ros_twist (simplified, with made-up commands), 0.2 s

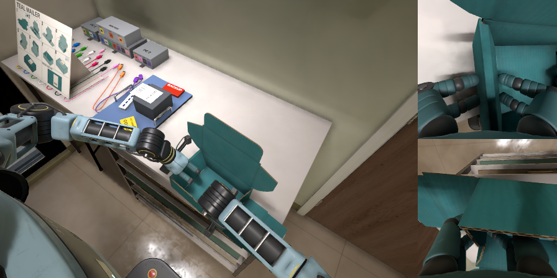R 432 -81 891, 35 -8 -93, -2 99 -10, 0, tips 18 -8 129, 19 4 127, -19 3 129, -19 -10 130. L 451 113 890, 35 -31 -88, -15 -95 27, 24, tips 18 22 109, 19 -18 105, -19 -18 104, -19 26 111. Base. Camera 177 -160 1591, 49 36 -80, 62 -78 3

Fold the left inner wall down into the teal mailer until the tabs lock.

right_twist: {linear: {x: 0.000, y: 0.000, z: 0.000}, angular: {x: 0.00, y: 0.00, z: 0.00}}
right_gripper: {position: 0.000}
right_thumb: {thumb_x: 0.000, thumb_y: 0.000, thumb_z: 0.000}
right_index: {index_x: 0.000, index_y: 0.000, index_z: 0.000}
right_middle: {middle_x: 0.000, middle_y: 0.000, middle_z: 0.000}
right_ring: {ring_x: 0.000, ring_y: 0.000, ring_z: 0.000}
left_twist: {linear: {x: 0.003, y: 0.007, z: -0.003}, angular: {x: 0.37, y: -0.02, z: 0.13}}
left_gripper: {position: 0.025}
left_thumb: {thumb_x: 0.000, thumb_y: 0.000, thumb_z: 0.000}
left_index: {index_x: 0.000, index_y: 0.000, index_z: 0.000}
left_middle: {middle_x: 0.000, middle_y: 0.000, middle_z: 0.000}
left_ring: {ring_x: 0.000, ring_y: 0.000, ring_z: 0.000}
cmd_vel: {linear: {x: 0.000, y: 0.000}, angular: {z: 0.00}}
